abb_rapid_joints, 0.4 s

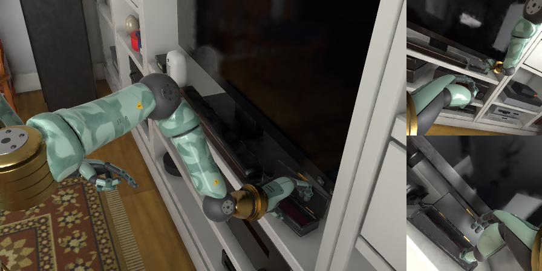R joints 96 14 -32 96 10 63 32, 433 -471 48, 45 -37 -82, 63 -52 58, 47, tips 12 10 105, 18 69 106, 3 69 105. L joints 85 11 49 106 122 -25 -141, 278 -143 84, -50 -78 -37, -86 50 9, 0, tips 28 -65 80, 24 -92 102, 4 -34 54. Torso joints 485. Camera -179 -530 603, 77 32 -55, 39 -92 0
T_ROB_R: MoveAbsJ [95.7,14.2,-32.1,95.6,10.1,63.1,31.6], vmax, fine, tool0;
T_ROB_R: g_MoveTo 46.6;
T_ROB_R: Set_thumb [12.4,9.8,104.5];
T_ROB_R: Set_index [17.8,68.9,105.6];
T_ROB_R: Set_middle [3.2,69.0,105.5];
T_ROB_L: MoveAbsJ [85.3,11.0,49.2,105.9,122.3,-25.1,-140.5], vmax, fine, tool0;
T_ROB_L: g_MoveTo 0.0;
T_ROB_L: Set_thumb [27.7,-65.3,79.8];
T_ROB_L: Set_index [24.0,-92.1,102.0];
T_ROB_L: Set_middle [4.3,-33.8,53.9];
Set_torso [484.5];

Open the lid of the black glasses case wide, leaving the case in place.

T_ROB_R: MoveAbsJ [95.7,11.6,-30.1,99.8,14.4,66.2,30.2], vmax, fine, tool0;
T_ROB_R: g_MoveTo 32.5;
T_ROB_R: Set_thumb [12.5,16.9,104.5];
T_ROB_R: Set_index [17.8,61.0,105.6];
T_ROB_R: Set_middle [3.2,61.0,105.4];
T_ROB_L: MoveAbsJ [85.2,11.0,49.2,105.9,122.2,-25.1,-140.5], vmax, fine, tool0;
T_ROB_L: Set_thumb [27.6,-65.2,79.7];
T_ROB_L: Set_index [24.1,-92.2,101.9];
T_ROB_L: Set_middle [4.5,-33.9,54.4];
